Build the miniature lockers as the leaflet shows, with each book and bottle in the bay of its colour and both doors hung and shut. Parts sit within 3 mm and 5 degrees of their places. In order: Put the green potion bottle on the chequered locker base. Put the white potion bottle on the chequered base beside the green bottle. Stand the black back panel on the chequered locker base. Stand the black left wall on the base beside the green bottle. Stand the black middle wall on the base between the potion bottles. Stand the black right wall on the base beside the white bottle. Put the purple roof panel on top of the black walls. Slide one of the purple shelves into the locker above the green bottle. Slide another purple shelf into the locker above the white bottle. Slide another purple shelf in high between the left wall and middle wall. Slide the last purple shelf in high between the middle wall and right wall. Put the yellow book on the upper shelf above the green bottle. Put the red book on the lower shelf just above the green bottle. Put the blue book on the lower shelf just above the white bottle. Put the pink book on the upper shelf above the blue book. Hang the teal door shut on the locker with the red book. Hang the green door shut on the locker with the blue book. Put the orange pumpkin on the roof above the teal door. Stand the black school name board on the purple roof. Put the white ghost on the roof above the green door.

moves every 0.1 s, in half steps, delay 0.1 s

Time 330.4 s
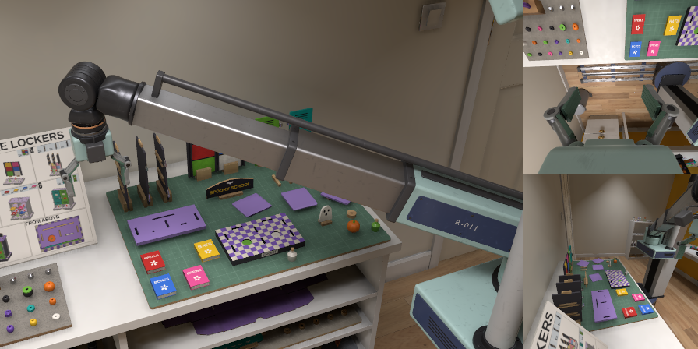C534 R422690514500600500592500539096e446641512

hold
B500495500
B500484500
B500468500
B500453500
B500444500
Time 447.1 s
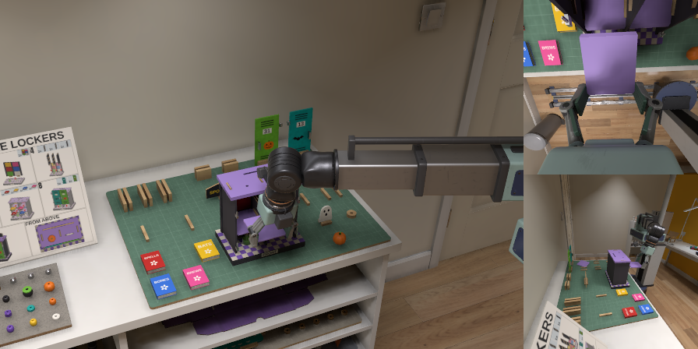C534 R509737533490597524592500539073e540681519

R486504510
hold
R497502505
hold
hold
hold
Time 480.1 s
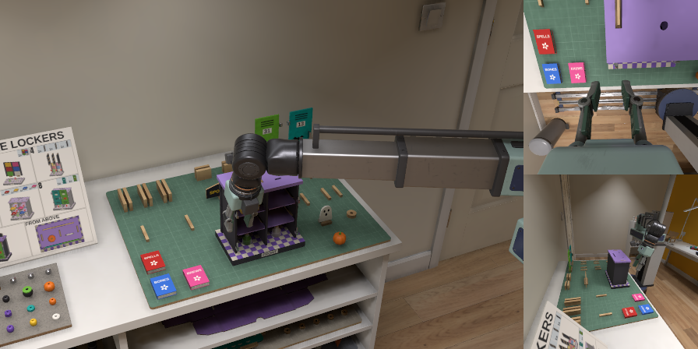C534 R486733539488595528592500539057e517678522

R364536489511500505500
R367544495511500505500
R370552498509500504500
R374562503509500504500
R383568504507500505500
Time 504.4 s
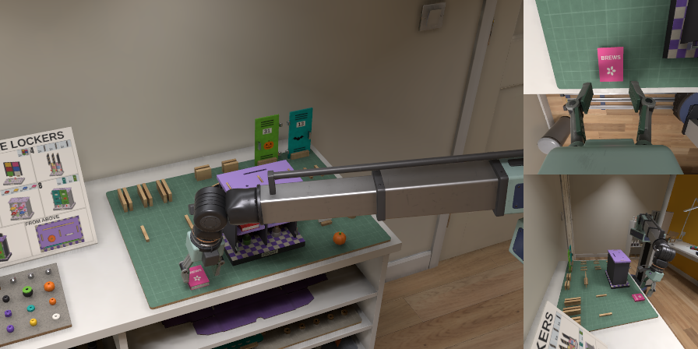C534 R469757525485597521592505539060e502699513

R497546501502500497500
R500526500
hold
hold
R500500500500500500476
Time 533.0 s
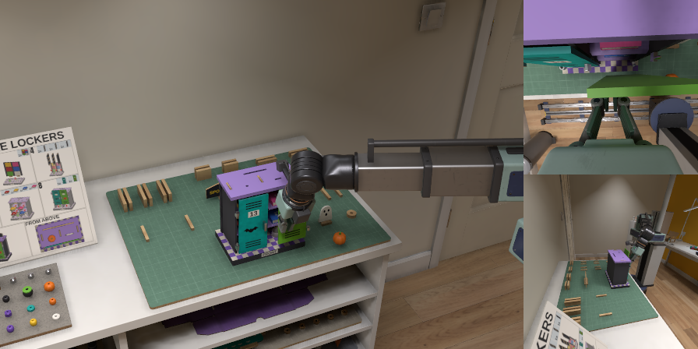C534 R517742550485592537592499539005e550688527

R484504513
hold
hold
hold
R500500500
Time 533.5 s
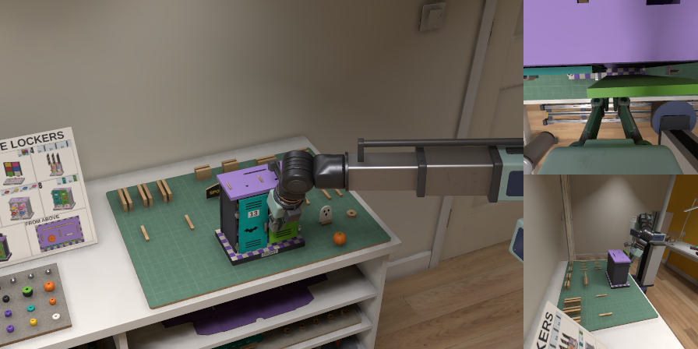C534 R513743552484592537592500540005e547688529

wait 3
R498500506
R495500511
R493502517500502500500
R491502516
R495506511
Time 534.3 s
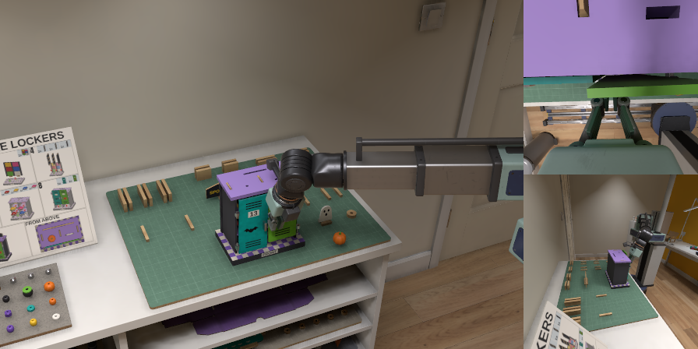C534 R513743554484592537592500539005e546689530

R498510506
R502514501
R500516500
R500518500
R500518500
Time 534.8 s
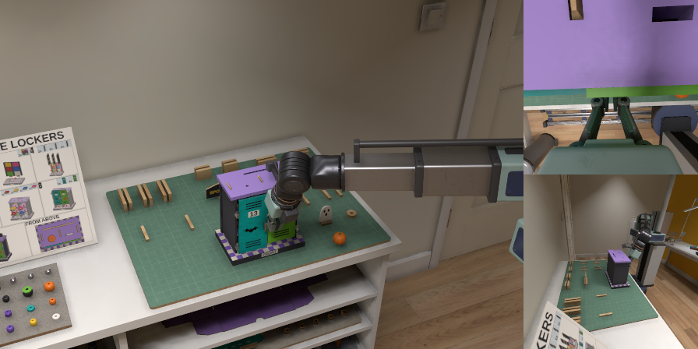C534 R512746555484592537592500539005e546690531

R500512500
R500506500
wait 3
R500502500500500500510
R500502500500500500504
hold
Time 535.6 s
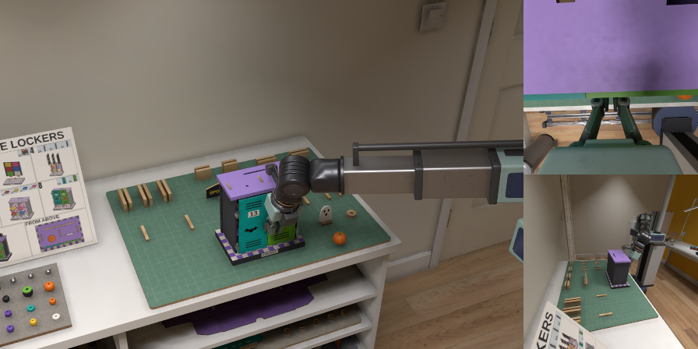C534 R512748555485592537592500539006e546693531

R500500500
hold
hold
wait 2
R507494483
R514488466
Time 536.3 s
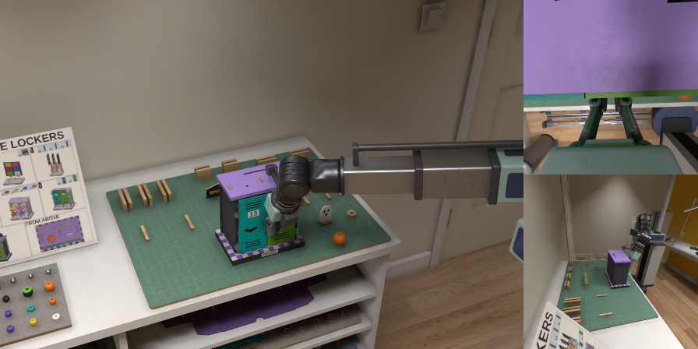C534 R512748555485592537592500539010e546693531

R520486458
R518488464
R516490477
R517492485500498500500
R533488491495492497500
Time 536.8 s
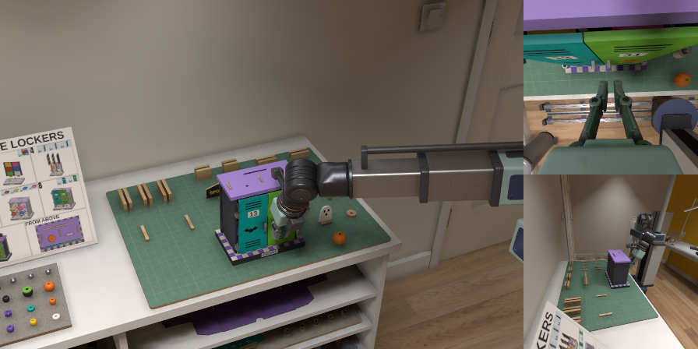C534 R516745548484592537592500539010e550690525

R553486498487482494540
R579486516479470488540
R598492534474462485540
R607500552471458482528
R608508562470458480500
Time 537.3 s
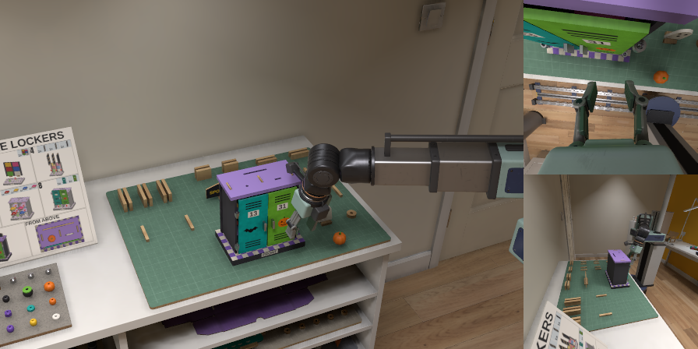C534 R530743550486596523584499555050e561686532

R601522568474458477500
R593532569477458477500
R575540557480464479500
R555542543485474483500
R533536526492484490500
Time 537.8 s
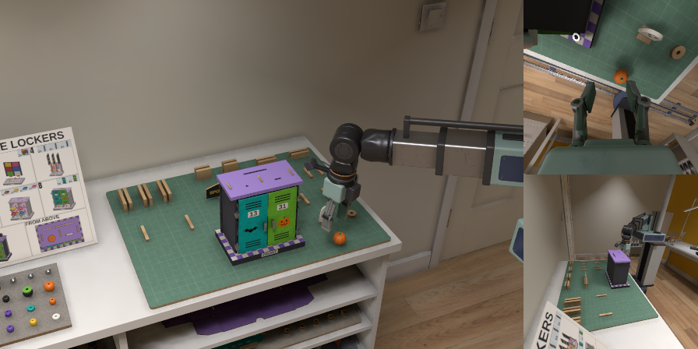C534 R551749565498600501562500578051e576690556

R517526514
R508514506
R503506502
hold
hold
